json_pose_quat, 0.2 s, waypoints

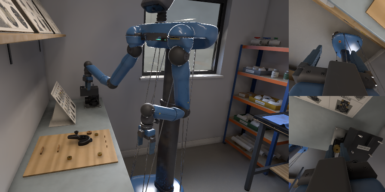R 254 -727 1061, 3 -9 -100, 15 -98 9, 23. L 300 234 954, 0 0 -100, 0 -100 0, 94. Base. Camera 880 945 1541, -59 -75 -30, -80 60 4
{"right": {"position": [0.254, -0.727, 1.061], "rotation": [0.045, 0.996, 0.077, 0.014], "gripper": 0.023}, "left": {"position": [0.300, 0.234, 0.954], "rotation": [0.001, -1.000, -0.002, -0.001], "gripper": 0.094}, "base": [0.000, 0.000, 0.000]}

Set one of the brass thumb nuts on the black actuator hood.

{"right": {"position": [0.243, -0.757, 1.083], "rotation": [0.049, 0.945, 0.324, -0.001], "gripper": 0.000}, "left": {"rotation": [0.000, -1.000, 0.000, 0.000]}}
